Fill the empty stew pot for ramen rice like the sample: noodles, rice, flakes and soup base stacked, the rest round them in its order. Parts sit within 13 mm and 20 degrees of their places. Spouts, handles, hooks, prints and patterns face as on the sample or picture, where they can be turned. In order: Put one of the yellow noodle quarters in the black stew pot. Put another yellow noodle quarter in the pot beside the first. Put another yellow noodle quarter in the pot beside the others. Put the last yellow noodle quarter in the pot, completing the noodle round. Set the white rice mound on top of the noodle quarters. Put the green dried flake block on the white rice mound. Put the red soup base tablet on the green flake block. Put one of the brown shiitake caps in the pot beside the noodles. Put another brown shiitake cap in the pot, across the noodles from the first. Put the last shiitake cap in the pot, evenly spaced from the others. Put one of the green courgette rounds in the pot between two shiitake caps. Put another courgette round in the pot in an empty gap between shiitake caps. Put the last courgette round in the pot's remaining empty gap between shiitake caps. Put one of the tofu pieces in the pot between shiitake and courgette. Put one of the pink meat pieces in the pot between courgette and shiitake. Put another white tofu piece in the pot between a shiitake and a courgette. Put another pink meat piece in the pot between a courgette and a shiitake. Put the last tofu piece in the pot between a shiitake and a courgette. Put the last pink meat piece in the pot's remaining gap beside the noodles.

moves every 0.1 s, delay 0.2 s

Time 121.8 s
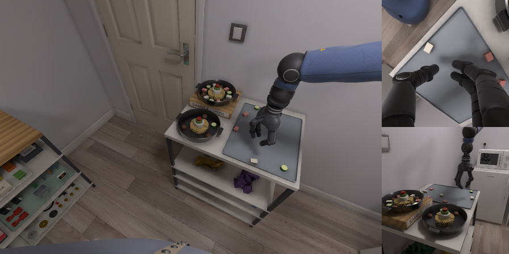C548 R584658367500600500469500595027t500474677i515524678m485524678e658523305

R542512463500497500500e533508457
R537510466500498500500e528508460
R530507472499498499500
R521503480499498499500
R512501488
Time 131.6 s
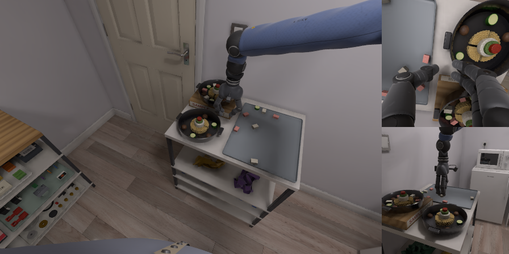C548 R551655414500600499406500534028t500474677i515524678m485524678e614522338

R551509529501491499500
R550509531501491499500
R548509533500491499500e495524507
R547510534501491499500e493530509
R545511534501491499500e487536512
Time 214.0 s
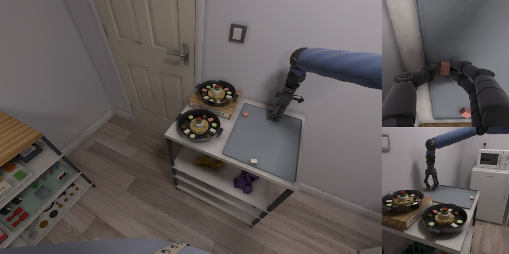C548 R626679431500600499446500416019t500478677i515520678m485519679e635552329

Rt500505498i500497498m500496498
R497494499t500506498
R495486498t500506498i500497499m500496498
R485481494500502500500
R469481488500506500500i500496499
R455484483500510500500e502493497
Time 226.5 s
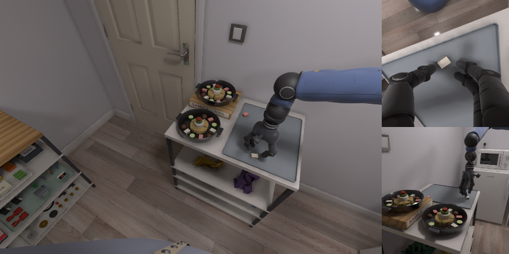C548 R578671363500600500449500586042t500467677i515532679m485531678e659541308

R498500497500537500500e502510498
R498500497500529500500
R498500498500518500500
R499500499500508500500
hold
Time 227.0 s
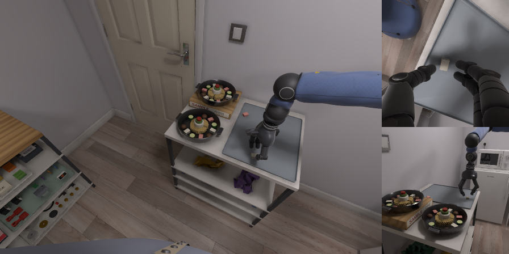C548 R577671362500600499510501599042t500467677i515532679m485531678e660545307

hold
hold
R499504499500501499500t500501500i500498500m500499500
R499509498500502499500t500504499i500496499m500497499
R498511498500502500500t500504500m500496500
R499510499t500502500m500498500
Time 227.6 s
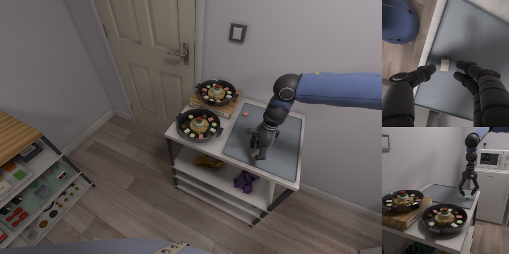C548 R577672362501600499515501599041t500468677i515531679m485531678e659547308

R499507499500501500500t500503499i500497499m500497499
R499504500t500501500i500499500m500499500
Rt500504499i500498500m500498500
R499500499t500500501i500501500m500501500
Rt500503500i500498500m500498500
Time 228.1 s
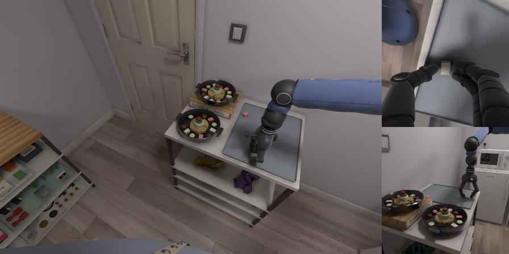C548 R577677362500600499517501599033t500472676i515528677m485527678e659550308

Rt500499501i500499501m500500501
Rt500503500i500497500m500497500
Rt500505500i500496500m500495500
Ri500495500m500495500
Rt500505500i500496500m500495500
Rt500505500i500496500m500495500
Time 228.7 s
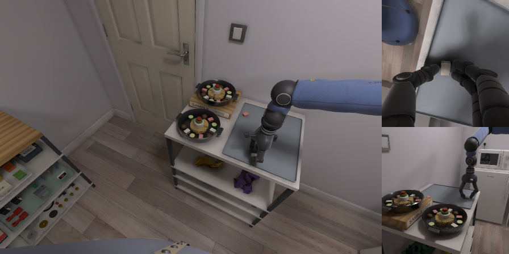C548 R577677362500600499517501599024t500477676i515524678m485523678e659550308

Rt500499500i500495500m500495500
Rt500501499i500499499m500499499
Rt500504498i500498499m500498499
R498498500t500506498i500500499m500499499
R497491501i500499500
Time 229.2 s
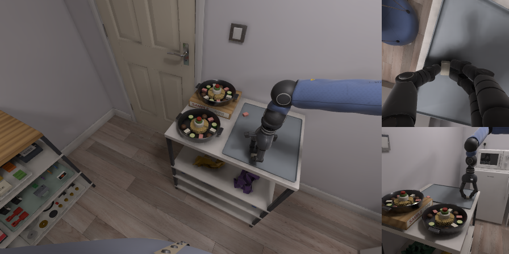C548 R577677362500600499517501599019t500478677i515520678m485520678e659550308

R495483504500499500500i500498499m500498499e498488502
R486479513500493500500t500503499m500497499
R475479524500485500500i500497499
R465481533500476500500
R460481539500470499500e461483535
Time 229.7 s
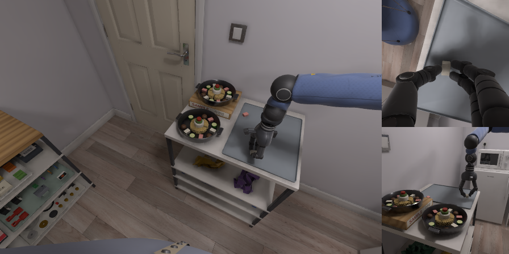C548 R573671366500600499510501599017t500481676i515521677m485520678e654544313

R458483541500467499500e456482536
R458485541501466500500e455485533
R458487542501466500500e455490531
R458488542500466500500e452490530
R457490542500466500500e450489528
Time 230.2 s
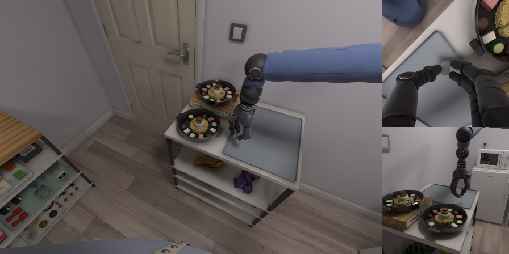C548 R553662387500600499455501589017t500481676i515521677m485520678e631536331

R457492542501466500500e447489526
R457494542501465500500
R456495542501465500500
R457498542501465500500
R458501541501466500500e437498518
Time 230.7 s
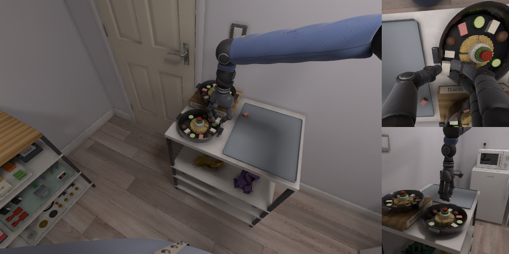C548 R531659410500600499411501545017t500481676i515521677m485520678e602531345

R462505537501466500500e438499515
R467507532501467500500
R477509523501473500500
R485510514501481500500
R494506506501490500500
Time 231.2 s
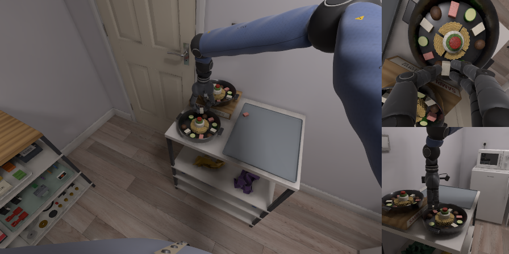C548 R512662429501600498401500485017t500481676i515521677m485520678e573530352

R498501501501496500500
hold
hold
hold
hold
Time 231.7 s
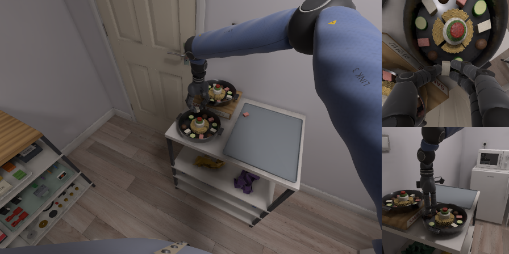C548 R510664432501600499404500472017t500481676i515521677m485520678e569531352

R500500498
hold
hold
hold
R502510499507500501500
R503520499513500501500
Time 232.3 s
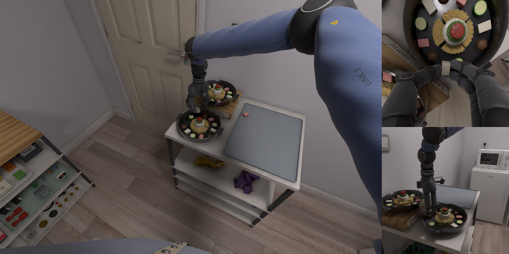C548 R510664432501600499404500472017t500481676i515521677m485520678e570531352

R503522498511500501500
R501517498506500500500
R499513498
R499509498
R499505499
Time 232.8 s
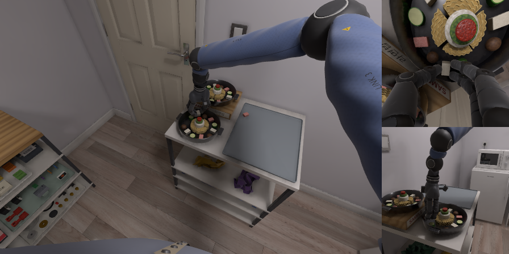C548 R511674432500599513404504472017t500481676i515521677m485520678e578536352

R500502499
hold
hold
R499499499
hold
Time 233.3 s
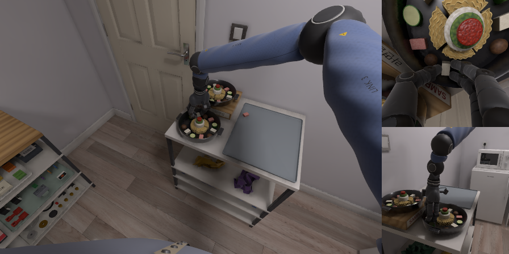C548 R511676432500599513404504472017t500481676i515521677m485520678e578537352

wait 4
R498498499
hold
hold
hold
Rt500501500i500499500m500498500
Rt500501500i500499500m500499500
Rt500498500i500502500m500502500
Rt500497500i500503500m500503500
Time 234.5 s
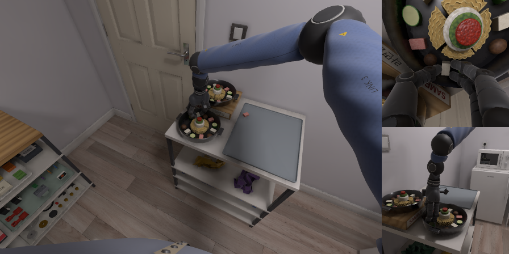C548 R511676432500599513404504472017t500480676i515521678m485520678e578537352

Ri500503500m500503500
Rt500497500
hold
Ri500499500
R500494500t500499500i500499500e498498500
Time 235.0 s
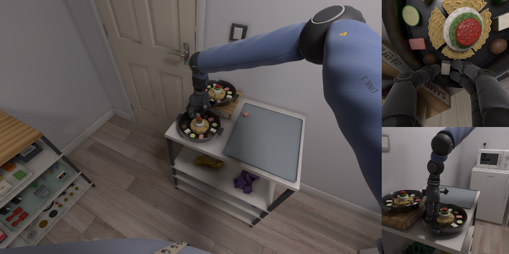C548 R511676432500599513404504472024t500476676i515524678m485523678e578537352

R500486500t500499500i500500501m500501500e500493499
R502475499499496500500i500501500e501484498
R506465499498490499500t500499500e502475496
R517459501496482498500e503468494
R531459502494474497500
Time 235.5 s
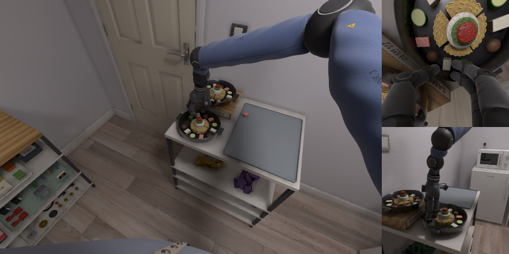C548 R512667432500599512406504466026t500475676i515524678m485524678e579529350

R544465503493469497500
R553477504493467498500
R557487504494467498500
R559496503496467498500e517494494
R558502503498467499500e527508495
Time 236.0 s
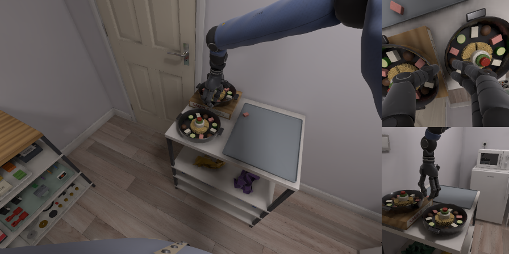C548 R536652434500600501438501422027t500475676i515524678m485524678e585514346

R559508503499467500500e536522496
R558512503500466500500e540532496
R556517502500466499500e539538495
R550520502500467499500e530536496
R543521502500468499500e521530497
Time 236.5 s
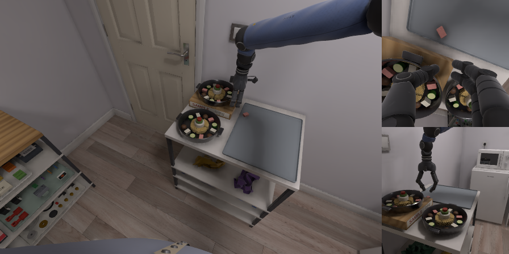C548 R567657435499600499495499400027t500475676i515524678m485524678e605523342

R532518501500471499500e512524499
R521515500501477499500e508521500
R512510500501485499500e504518501
hold
hold
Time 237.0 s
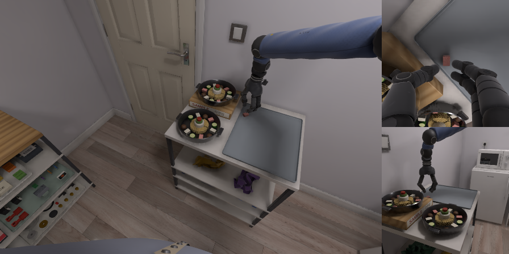C548 R583667436500600499540499408027t500475676i515524678m485524678e613534340

R498498499500500500500
hold
R499499499
R499505499t500498500i500502500m500502500
R498514498
R497519497
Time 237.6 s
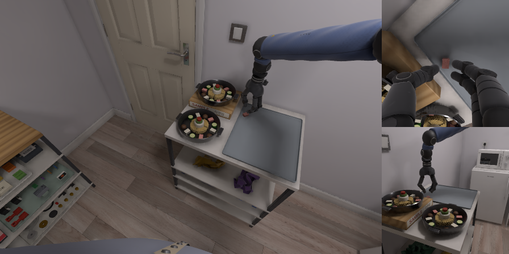C548 R583668436500600499541500409028t500474676i515524678m485525678e614534340

R497519497
R499515498
R499511499
R499506499
hold
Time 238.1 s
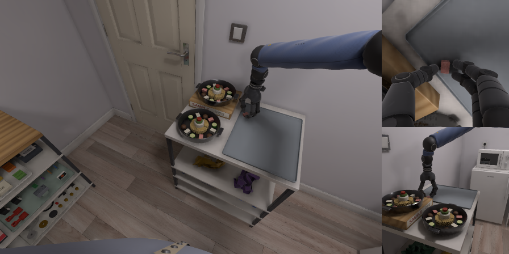C548 R583677435500600499541499409031t500473676i515526678m485526678e613541341

hold
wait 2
Rt500503500i500496500m500495500
Rt500504500
Rt500504500i500496500m500495500
Rt500504500i500496500m500494500
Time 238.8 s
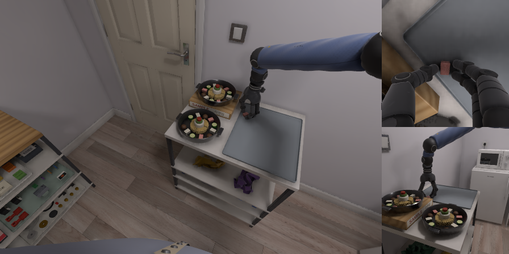C548 R583678435500600499541500409027t500474676i515524678m485524678e613541341

Rt500504500i500496500m500495500
Rt500501500i500496500m500494499
Ri500499500m500498499
Rt500504498i500498499m500497498
R499498500t500506498m500497499
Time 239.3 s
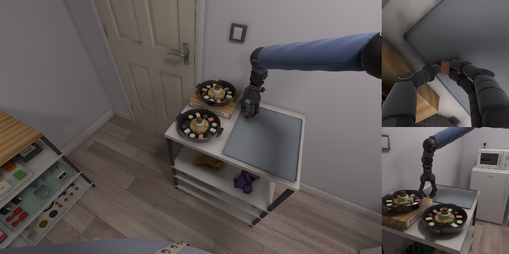C548 R583678435500600499541500409019t500477677i515520678m485518679e613541341

R499491499i500498499m500496499
R497481499500499500500i500497499
R491470498500493500500
R480465495500486500500
R465465493500477499500
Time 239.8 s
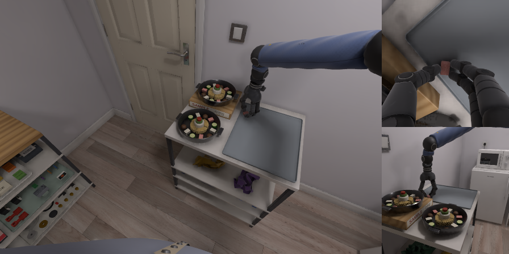C548 R582673435500600500542500409018t500479676i515520678m485518678e613536340

R452471491499469499500
R444479490499466500500
R442486490500465500500
R442491489500466500500e471493509
R441494489499466500500e469499510
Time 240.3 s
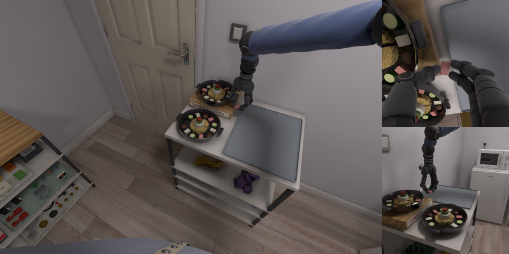C548 R561659432500600500581499441018t500479676i515520678m485518678e602521343

R440498489499465501500e464499511
R440501489500465501500e459494510
R440503489500466500500e456494509
R440504489500466500500e460503509
R441506489500466500500e463510509
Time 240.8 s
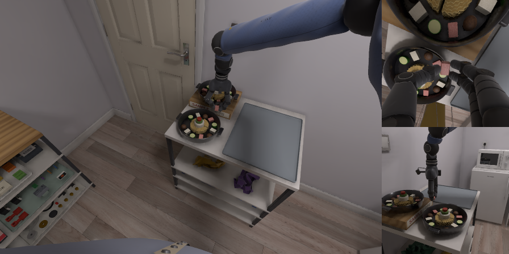C548 R530658426500600499600500501018t500479676i515520678m485518678e583517347

R443508489500466500500e461510508
R448508491500466501500e458504506
R455509492500467501500e459502504
R466507493500473500500
R477506494500481500500
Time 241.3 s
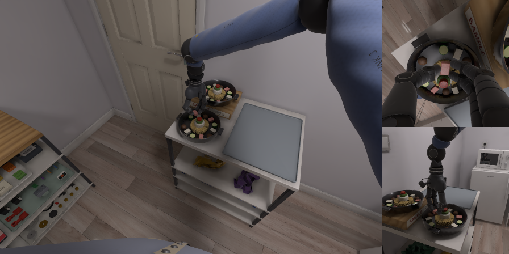C548 R501662422500600499580500560018t500479676i515520678m485518678e562518350

R490502498500490501500
R497500499500496501500
hold
hold
hold
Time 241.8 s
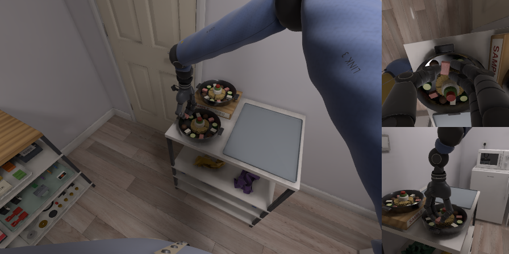C548 R493664420500600499563501578018t500479676i515520678m485518678e556518350

R500509500502500503500
R501520501503500505500
R502523500503499505500
R501519499
R500513499
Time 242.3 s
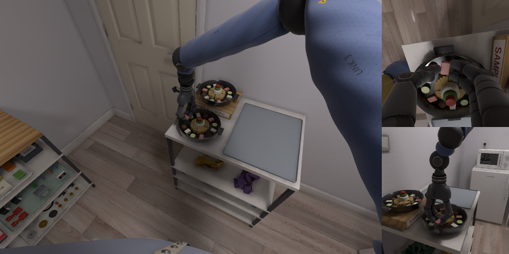C548 R493670421496600501563502578018t500479676i515520678m485518678e562523352

R500508498
R500504498
R500502498
R500501499
hold
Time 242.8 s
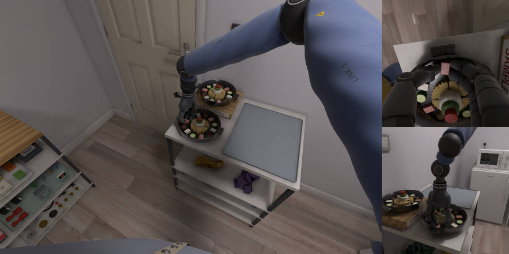C548 R493676420494600502562502578018t500479676i515520678m485518678e562526352

hold
hold
Rt500502499i500498499m500498499
Rt500499500i500499500m500499500
Rt500498500i500502500m500502500
Rt500497500i500503500m500503500
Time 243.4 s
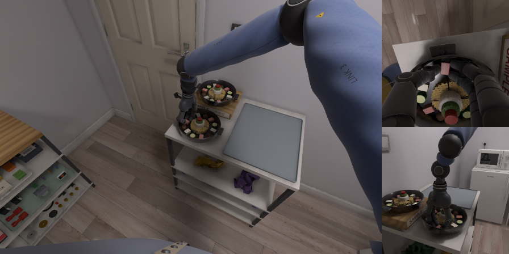C548 R494676420494600503562502578019t500478676i515520678m485518678e562526352

Ri500503500m500503500
hold
R500494499t500501500m500502500
R500486499t500501500
R502474498m500502500
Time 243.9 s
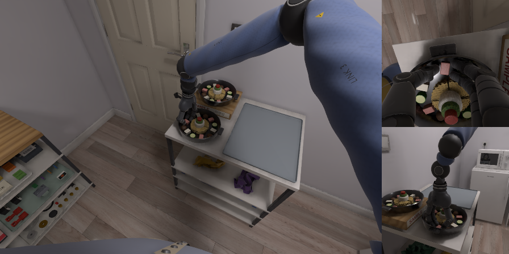C548 R494676420494600502562502578024t500475676i515523678m485522678e563526352

R505463496499500499500t500499500
R513455491498500497500
R521450487498500495500
R528450483498500496500
R534453479498500497500
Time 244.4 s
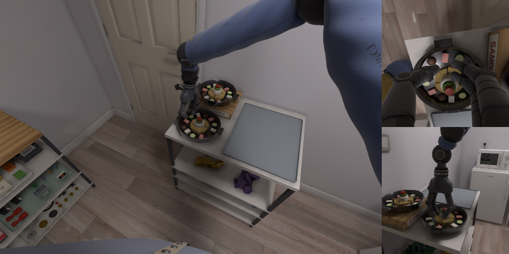C548 R499657417498600501562500578026t500475676i515523678m485524678e567510348

R537460478
R536468479
R531476482
R523485486
R513492490
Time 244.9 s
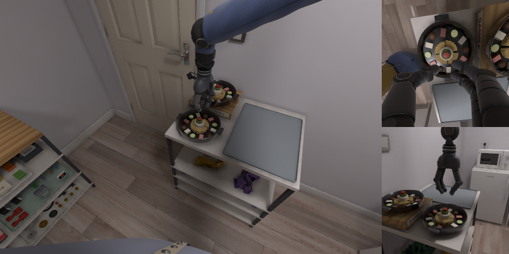C548 R517637407500600500562500578026t500475676i515523678m485524678e583492338

hold
hold
hold
hold
R499496497t500491500i500509500m500509499
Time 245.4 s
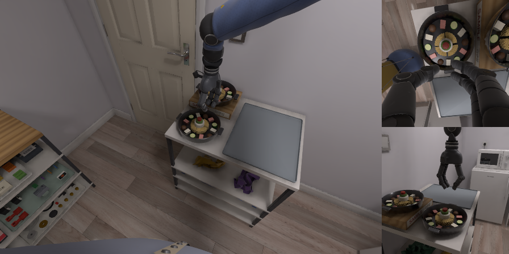C548 R520636405500600500562500578026t500475676i515523678m485524678e586490337

R498493494t500483500i500518500m500517499
R496491492t500479500i500521500m500521500
R496491491
R496490490
R496489489
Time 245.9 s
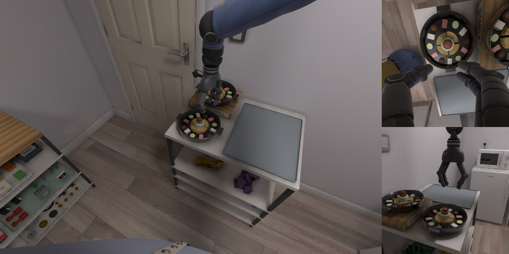C548 R519633402500600500562500579066t500455676i515543678m485543678e587487335

R495488489
R495488490
R495489490
R496490491
R496491492
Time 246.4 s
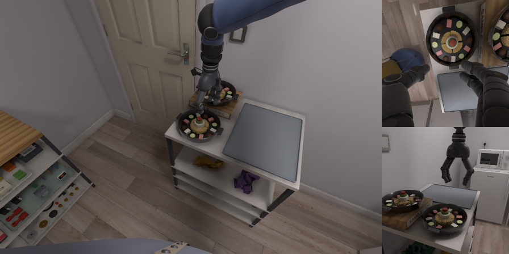C548 R518627397500600500562500578071t500452676i515545678m485546678e588483332

R497492493
R498495496
R498498498
R498499499
hold
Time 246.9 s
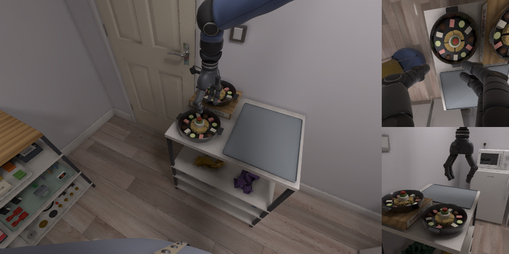C548 R517624394500600500562500579071t500452676i515545678m485546678e589481331

hold
hold
hold
hold
hold
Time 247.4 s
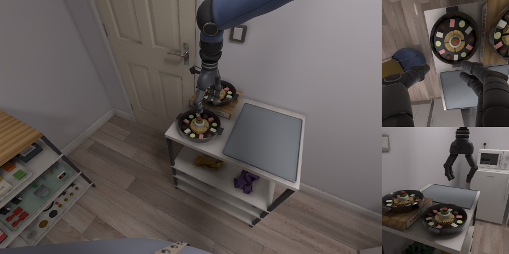C548 R517624394500600500562500579071t500452676i515545678m485546678e589481331

hold
hold
hold
hold
hold
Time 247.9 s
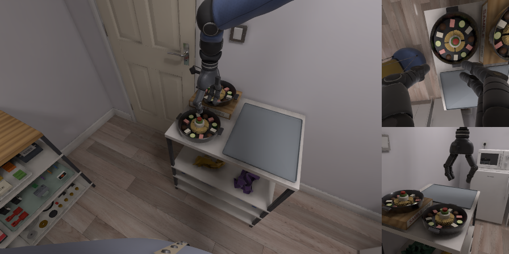C548 R517624394500600500562500578071t500452676i515545678m485546678e589481331

done
